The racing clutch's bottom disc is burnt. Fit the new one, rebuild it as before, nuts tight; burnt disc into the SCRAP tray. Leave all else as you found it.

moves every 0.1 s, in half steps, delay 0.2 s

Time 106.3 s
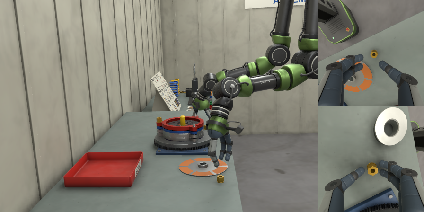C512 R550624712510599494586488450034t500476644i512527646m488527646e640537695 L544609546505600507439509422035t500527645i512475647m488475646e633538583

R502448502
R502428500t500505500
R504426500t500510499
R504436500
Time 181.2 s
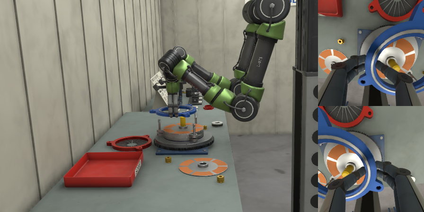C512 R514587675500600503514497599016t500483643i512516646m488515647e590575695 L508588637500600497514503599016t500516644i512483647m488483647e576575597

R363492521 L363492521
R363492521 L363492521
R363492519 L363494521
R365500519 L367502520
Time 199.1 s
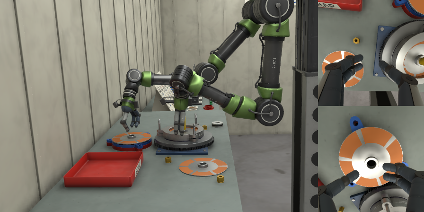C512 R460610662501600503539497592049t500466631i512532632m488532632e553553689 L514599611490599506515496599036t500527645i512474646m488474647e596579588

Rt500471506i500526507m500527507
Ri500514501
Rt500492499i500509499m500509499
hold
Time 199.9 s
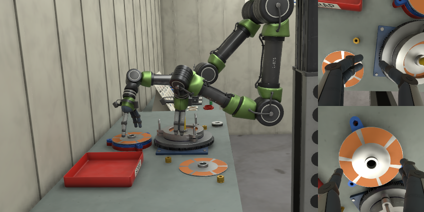C512 R460610662501600503539497592126t500425645i512574647m488573647e553553689 L514599611490599506515496599036t500527645i512474646m488474647e596579588

R506440502498496502500t500510499i500490499m500490499
R512440503498496500500t500511500i500490500m500490500
R516440505498496500500t500511500i500489500m500489500
R525444506498494500500t500512500i500489500m500488500
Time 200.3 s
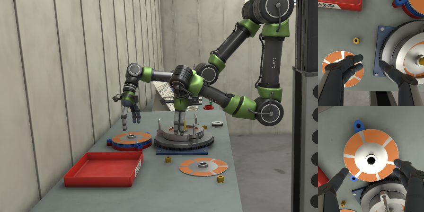C512 R461602662500600502538498593101t500440646i512558647m488558647e553554689 L514599611490599506515496599036t500527645i512474646m488474647e596579588

R533450507t500511500i500489500m500489500
R543458509498494500500t500511500i500489500m500489500
R551466510t500512500i500489500m500488500
R557476512498496500500t500512500i500488500m500488500
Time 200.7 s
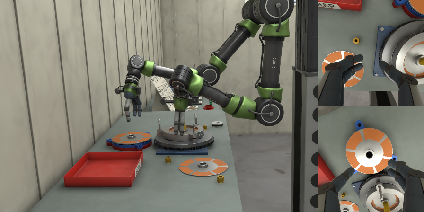C512 R464593663500600501535499594074t500454646i512545647m488544647e554555689 L514599611490599506515496599036t500527645i512474646m488474647e596579588

R559484511498496500500t500512500i500488500m500488500
R561490511498494500500t500501500i500499500m500499500
R561496511498494500500t500511497i500492498m500492498
R561498511498494500500t500504500i500496500m500496500
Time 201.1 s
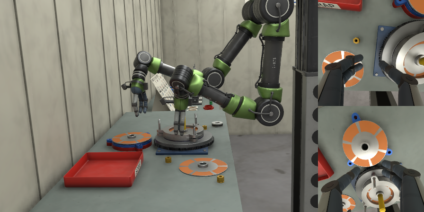C512 R473590665499600500533500594046t500468646i512532647m488531647e560560691 L514599611490599506515496599036t500527645i512474646m488474647e596579588

R561498511t500509498i500492499m500492499
R561498511498496500500t500520494i500483496m500483496
R563500513498496500500t500503500i500497500m500497500
R563500513496494500500t500494502i500503501m500504501
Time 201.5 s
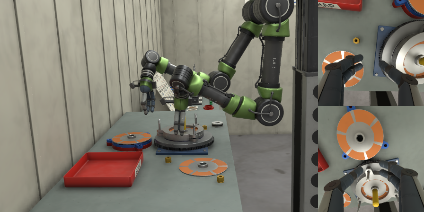C512 R482589667499600499530501595033t500475644i512526646m488525646e567565692 L514599611490599506515496599036t500527645i512474646m488474647e596579588

R563500513
R561498511498494500500
R561498511
R561500511498494500500
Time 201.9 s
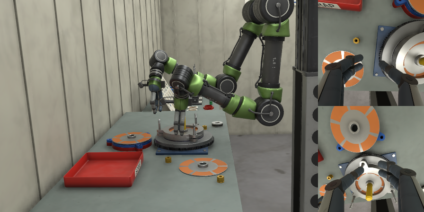C512 R492589669498600497528503596034t500474645i512525646m488525646e575569693 L514599611490599506515496599036t500527645i512474646m488474647e596579588

R561500511
R561500511498494500500
R561500511
R561500511498494500500
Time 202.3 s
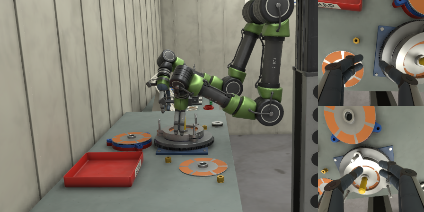C512 R501589670498600496525504597036t500473645i512526646m488526646e583573695 L514599611490599506515496599036t500527645i512474646m488474647e596579588

R561502511
R561506511498494500500
R559514511 L502498504
R555522512496494498500 L506498526502500498500
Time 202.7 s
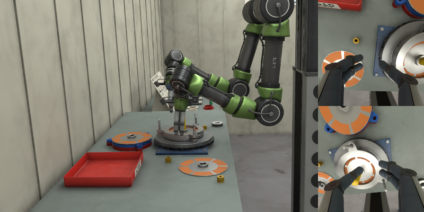C512 R510590672498600495522505597036t500473645i512526646m488526646e591576696 L514599611490599506515496599036t500527645i512474646m488474647e596579588

R551530510 L510498553
R543540509498496500500 L515498585502500494500
R535548507498496500500 L516502607501500492500
R524554504498494500500 L516518607501500492500
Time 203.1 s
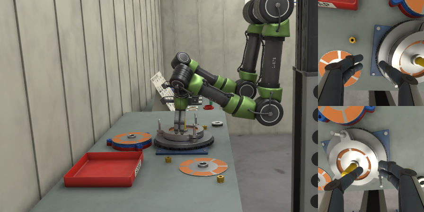C512 R519594674498600493520507598036t500473645i512526646m488526646e600578697 L515599616491599506515495599036t500527645i512474646m488474647e596579588

R516556503 L515536591503500492500
R510554501498494500500 L511544561503500492500
R506548500 L507544532503500492500
R504540500498496500500 L503538512503500492500
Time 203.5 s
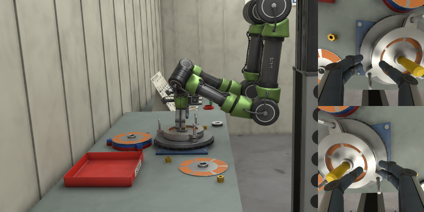C512 R523602675499600493517508598036t500473645i512526646m488526646e607579697 L517602632496600507514494599036t500527645i512474646m488474647e594579590

R502532500 L502532502504500494500
R502528500498498502500 L502528500
R502526500 L502524500502500498500
R502518500 L502518500
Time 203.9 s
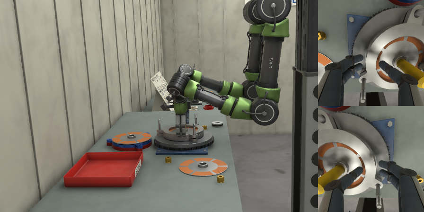C512 R523609675499600492515509599036t500473645i512526646m488526646e609579697 L517608635500600508514492599036t500527645i512474646m488474647e594579590

hold
hold
Rt500499501 Lt500501501
hold
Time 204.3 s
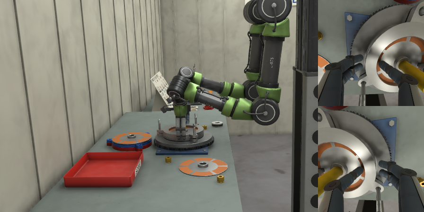C512 R523611674498600490514510598035t500474645i512526646m488526646e610579697 L517611635501600510514490599036t500526645i512474646m488474647e595579590

hold
Rt500503501i500495500m500496500 Lt500496501i500504501m500506500
Li500504500
Rt500504500m500496500 Lt500496500i500505500m500506499
Rt500505500i500495500m500496500 Lt500494500i500505500m500506500
Ri500496500m500496500 Li500505500m500506500
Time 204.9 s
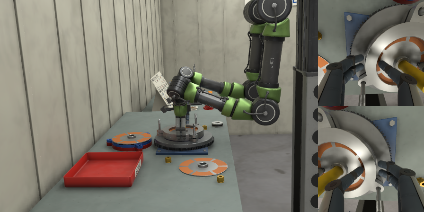C512 R523610674498599490514510598032t500474645i512523646m488523646e610579697 L517610635501599510514490598032t500526646i512476647m488478647e594579590

Ri500495500m500496500 Li500505500
Rt500505500i500495500m500496500 Lt500494500i500505500m500500499
Rt500505500i500501500m500496500 Lt500493499i500501500
Rt500506500i500501500m500501500
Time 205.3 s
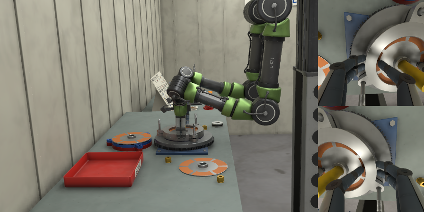C512 R523610674498599490514511598027t500475646i512519647m488519646e610579697 L517610635501599510514490598026t500524646i512481647m488482647e594579590

Rt500502499i500498499m500499499 Lt500493499i500500499
R502510502504500498500t500511496i500490497m500493497
Rt500523491i500481493m500483494
Rt500533484i500473488m500475489 Lt500495500
Rt500531483i500473487m500474488 Lt500495500
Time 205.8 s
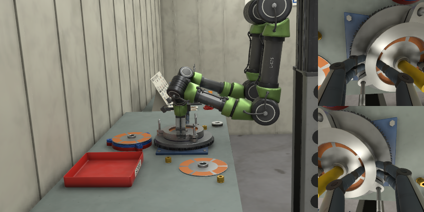C512 R523611674498599490514510598020t500479644i512517646m488517646e610579697 L517610635501599510514490598023t500520646i512481647m488480646e594579590

Ri500473487 Lt500494500i500501500
Rt500530484
Lt500493499
Lt500492497i500505498m500505499
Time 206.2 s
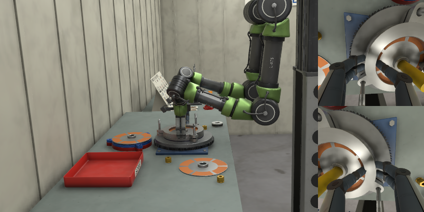C512 R523611674498600491514510599017t500481643i512515646m488515645e610579697 L517610635501599511514489598022t500519646i512480647m488480647e594579590

Lt500479490i500516494m500515495
Lt500468482i500526489m500525490
Lt500466479i500528487m500527487
Lt500467480
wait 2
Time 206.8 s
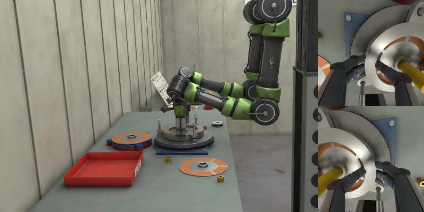C512 R523611674498600491514509599017t500481643i512515646m488515645e610579697 L517610635501599510514490598017t500516644i512482646m488482646e594579590

R502504502
R502502502
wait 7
R502492502 L502498496
R502482500502500500500 L502488496
R502466500506500500500 L502474496494500500500
R502450498510500499500 L502458498490500503500
R504438496516500499500 L504442502486500503500
